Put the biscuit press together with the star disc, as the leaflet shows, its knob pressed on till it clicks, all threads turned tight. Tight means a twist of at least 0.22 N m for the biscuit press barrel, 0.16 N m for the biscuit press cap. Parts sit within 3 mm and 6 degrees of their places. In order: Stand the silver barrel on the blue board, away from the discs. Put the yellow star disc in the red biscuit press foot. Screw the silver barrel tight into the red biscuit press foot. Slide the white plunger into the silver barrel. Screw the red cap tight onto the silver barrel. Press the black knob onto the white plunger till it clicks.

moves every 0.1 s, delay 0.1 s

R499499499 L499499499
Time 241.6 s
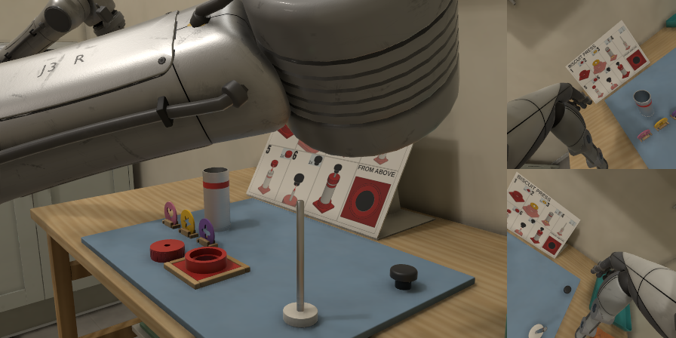C513 R528508412500600500583500556104t509490633i525612635m507613635r489613631e511499321 L446525522500600500417500444104t509510633i525388635m506387635r489387631e351519530

R496502505t501503501i500497501m500496500r500496500
R491505515500499500500t501507501i500493501m500493500r500493500
R485509526500498500500t502510500i500490500m500490500r500490500
R479513536500498500500t500508502i500497501m500498501r500495500
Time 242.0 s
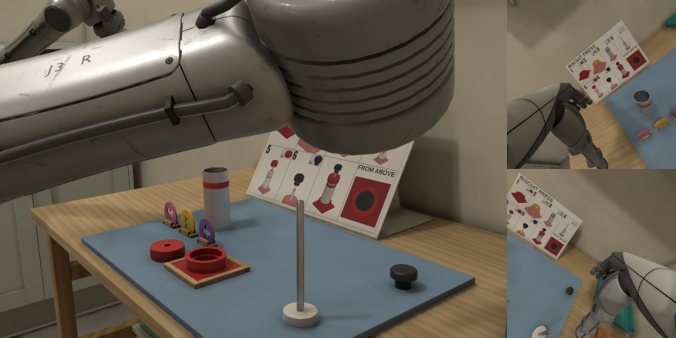C513 R525510416500600500582500557096t509495634i525606636m506608635r489608631e512499324 L446525522500600500417500444104t509510633i525388635m506387635r489387631e351519530

R477515541500498500500t501528500i499487501m500492500r500496500
R476516543500498500500t500499499i500500499m500498499
R476517543501497500500i500502498m500497499
R475517543501497499500t498487498i501505498m500501500
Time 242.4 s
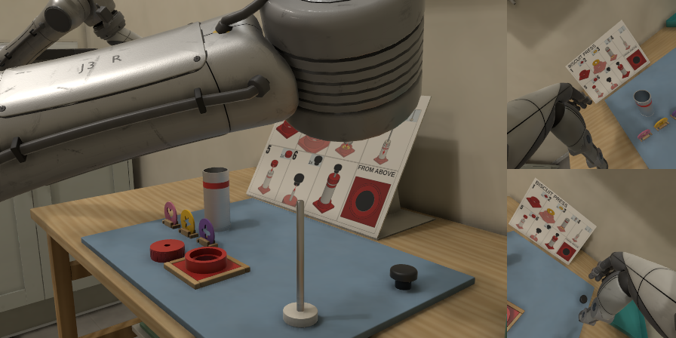C513 R516517434500600499580501560074t512509635i524599636m506601635r489602631e513500339 L446525522500600500417500444104t509510633i525388635m506387635r489387631e351519530

R476517543501497499500
R476517543e495510543
R476518542501498500500
R476518542501497500500
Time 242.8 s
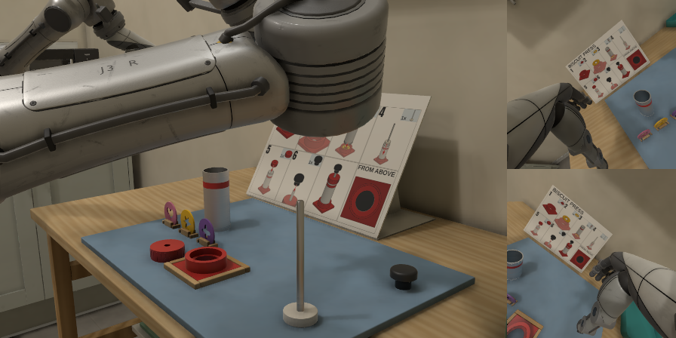C513 R506525454500600500578500563085t510500634i525601635m506602635r489602631e511502357 L446525522500600500417500444104t509510633i525388635m506387635r489387631e351519530

R476518542501497500500
R476519542500497500500
R477519542
R477519541501498500500e483511538
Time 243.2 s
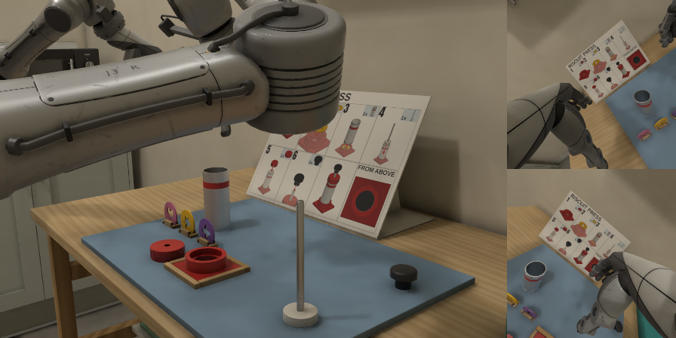C513 R496533472500600499575501566085t510500634i525601635m506602635r489602631e506505374 L446525522500600500417500444104t509510633i525388635m506387635r489387631e351519530

R477520541502497500500e481513539
R478522541501497500500e479512537
R479522538e478512535
R481523534501498500500
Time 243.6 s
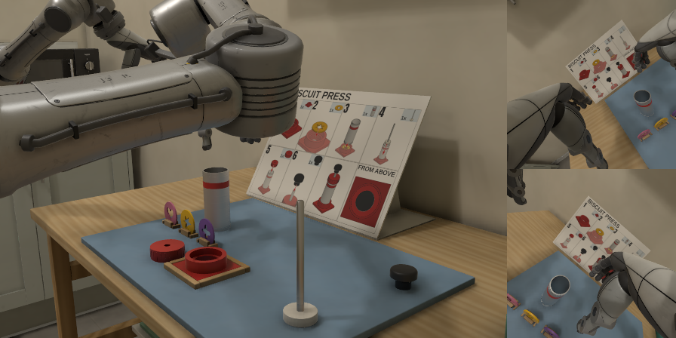C513 R486542491500600499573501568085t510500634i525601635m506602635r489602631e498508391 L446525522500600500417500444104t509510633i525388635m506387635r489387631e351519530

R485520526
R491517516
R496511507
hold
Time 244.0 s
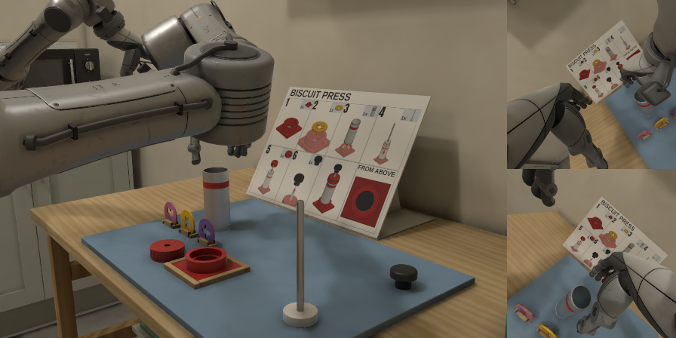C513 R480551501500600499572501569085t510500634i525601635m506602635r489602631e491513401 L446525522500600500417500444104t509510633i525388635m506387635r489387631e351519530

hold
hold
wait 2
R500498497
hold
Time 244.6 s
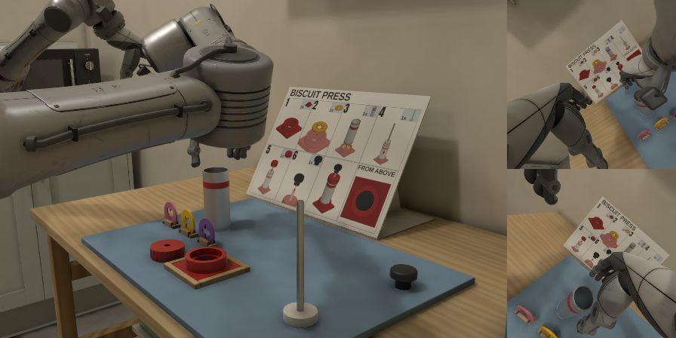C513 R480552502500600500572500569085t510500634i525601635m506602635r489602631e491513401 L446525522500600500417500444104t509510633i525388635m506387635r489387631e351519530

hold
hold
R500508499t500502500i500497500m500498500r500498500
R500517500t501505500i500493500m500494500r500494500
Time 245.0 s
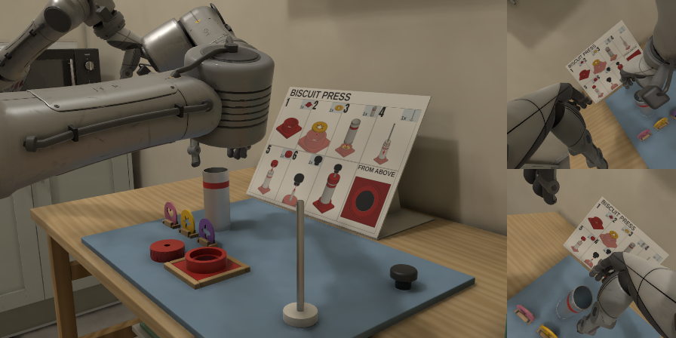C513 R480551501500600500572500569085t510500634i525601635m506602635r489602631e491513401 L446525522500600500417500444104t509510633i525388635m506387635r489387631e351519530

R500521500t501508500i500491500m500491500r500491500
R499519499t502510500i500490500m500490500r500490500
R499515498t502511500i500489500m500489500r500490500
R500509498t502511500i500489500m500489500r500489500
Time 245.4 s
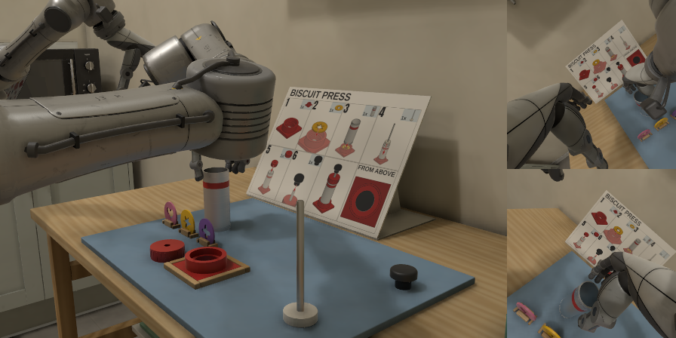C513 R480560502500600500572501569068t512508634i525592635m506593635r489593631e491517401 L446525522500600500417500444104t509510633i525388635m506387635r489387631e351519530

Rt502511500i500489500m500489500r500489500
R500500499t502510500i500490500m500489500r500489500
Rt500501500i500501500m500495500r500495500
Rt500508499i499496499m500499499r500497500
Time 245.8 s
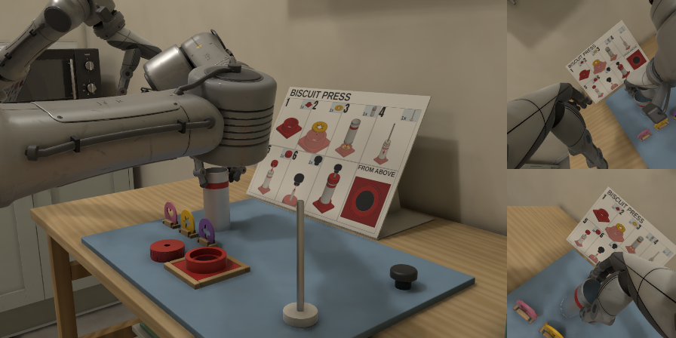C513 R480562502500600500572500569046t513518634i525581636m506581636r489580631e491519401 L446525522500600500417500444104t509510633i525388635m506387635r489387631e351519530

Rt501520496i499491498m500497498
Rt502529493i498485497m500493497
R500498498t502527494 Lt500498500i500502500m500502500r500502500
R502489494500499499500t502528493i498482496m500489497r500497500 Lt501495501i500505501m500505500r500505500
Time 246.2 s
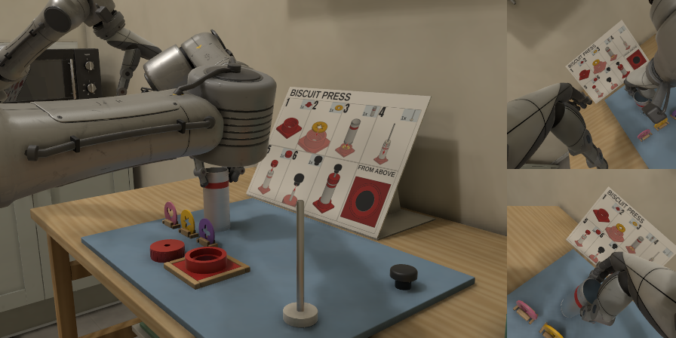C513 R480562502500600500572500569044t514520634i525581635m506581635r489577631e491519401 L446525522500600500417500444104t509510633i525388635m506387635r489387631e351519530

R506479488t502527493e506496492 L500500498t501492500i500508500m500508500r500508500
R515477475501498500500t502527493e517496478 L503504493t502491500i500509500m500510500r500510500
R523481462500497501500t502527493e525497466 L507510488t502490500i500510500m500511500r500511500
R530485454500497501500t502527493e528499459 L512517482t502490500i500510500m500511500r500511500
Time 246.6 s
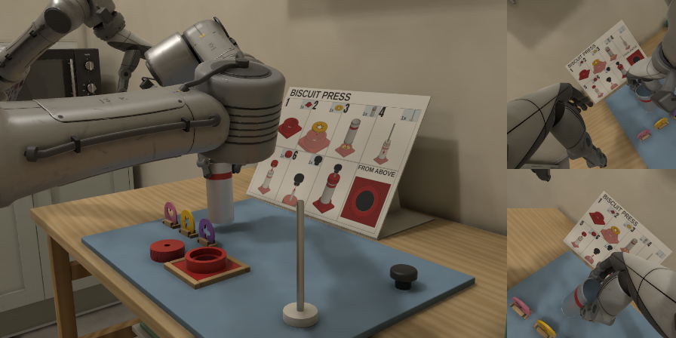C513 R483556497501600500571499571044t514521634i525581635m507581635r489574631e495517396 L446526522500600500417500444089t510502634i525397635m506395635r489395631e352520530

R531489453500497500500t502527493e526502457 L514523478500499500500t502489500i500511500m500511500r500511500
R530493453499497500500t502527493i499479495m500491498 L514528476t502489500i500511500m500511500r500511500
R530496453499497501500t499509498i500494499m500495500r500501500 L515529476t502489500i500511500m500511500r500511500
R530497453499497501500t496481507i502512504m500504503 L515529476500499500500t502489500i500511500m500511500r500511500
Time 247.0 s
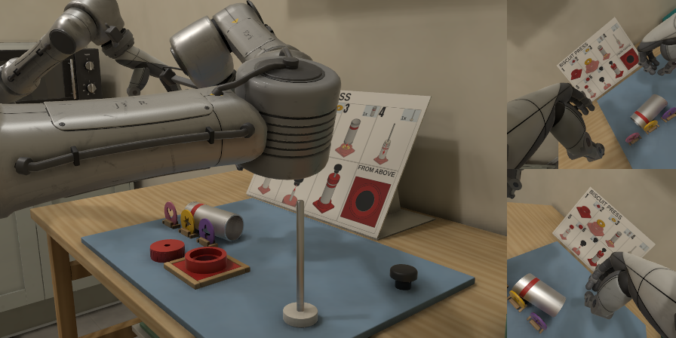C513 R496551478501600501567499574005t518546628i523563631m506570632r489574631e507517377 L452536513500600500418500443063t512489634i525410635m506409635r489409631e357525530

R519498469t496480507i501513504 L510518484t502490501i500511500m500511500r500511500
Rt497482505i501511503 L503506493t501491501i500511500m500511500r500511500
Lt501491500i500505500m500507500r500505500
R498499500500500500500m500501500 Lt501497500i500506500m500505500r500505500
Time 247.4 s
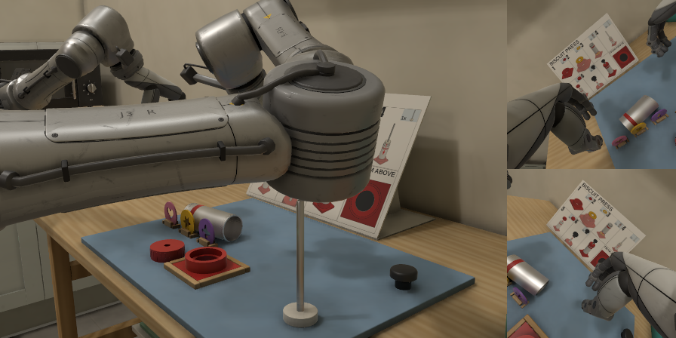C513 R505551465500600500565500576028t515529634i525574635m506574635r489575631e512517363 L456544507500600500418500442036t514476634i525424636m506423635r489423631e363530529

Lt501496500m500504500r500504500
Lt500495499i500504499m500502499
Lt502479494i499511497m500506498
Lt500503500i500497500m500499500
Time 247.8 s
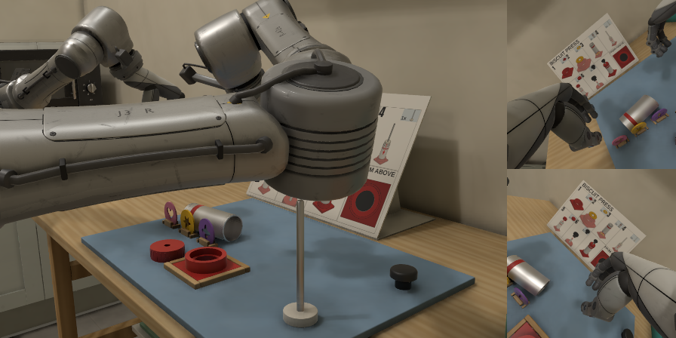C513 R504551465500600500565500576031t515527634i525574635m506575635r489575631e512517363 L456544507500600500418500442025t515470634i525430635m506429635r489429631e363530529

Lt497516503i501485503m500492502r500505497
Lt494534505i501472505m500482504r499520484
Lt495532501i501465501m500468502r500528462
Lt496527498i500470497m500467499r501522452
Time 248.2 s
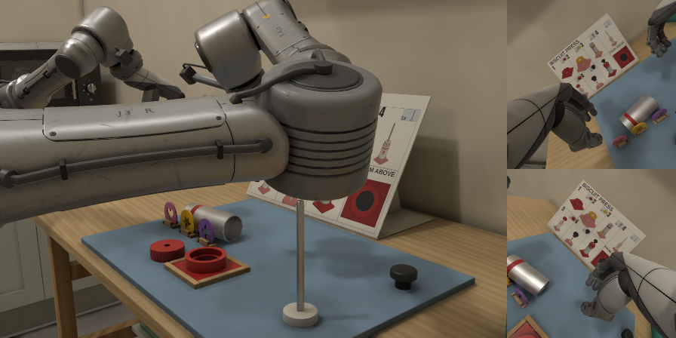C513 R504551465500600500565500576031t515527634i525574635m506575635r489575631e512518363 L456544507500600500418500442044t513480636i525417638m506422637r488437626e363530529

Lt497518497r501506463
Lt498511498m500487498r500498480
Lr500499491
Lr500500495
